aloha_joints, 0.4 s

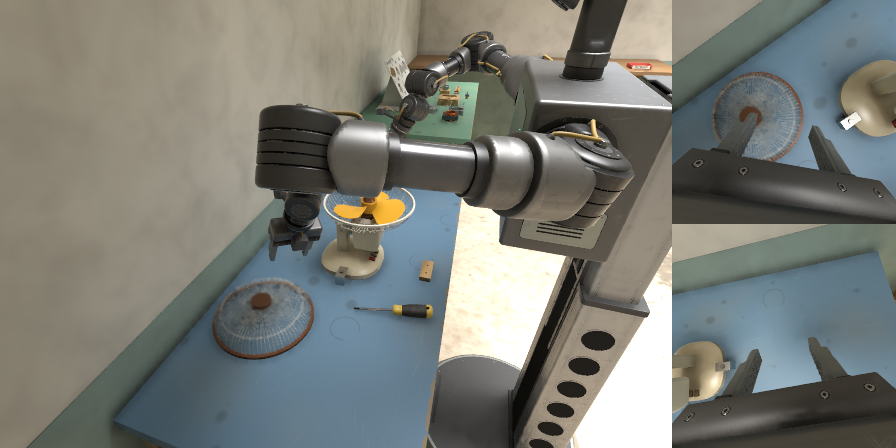R joints 108 65 -122 124 -50 -28 -44, 521 -383 214, 54 5 -84, 9 -100 -1, 66. L joints 105 29 -125 107 -43 -14 -64, 587 182 183, 37 -19 -91, -71 -69 -15, 73. Torso joints 745. Base. Camera 206 800 728, 32 -78 -55, -93 -36 -3
[1.824, 0.515, -2.181, 1.863, -0.753, -0.241, -1.118, 0.66, 1.878, 1.134, -2.127, 2.172, -0.877, -0.484, -0.769, 0.60, 0.745, 0.000, 0.000, 0.000]

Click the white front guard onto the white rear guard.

[1.698, 0.612, -2.128, 1.853, -0.712, -0.435, -0.972, 0.66, 1.877, 1.136, -2.127, 2.171, -0.876, -0.483, -0.771, 0.60, 0.745, 0.000, 0.000, 0.000]
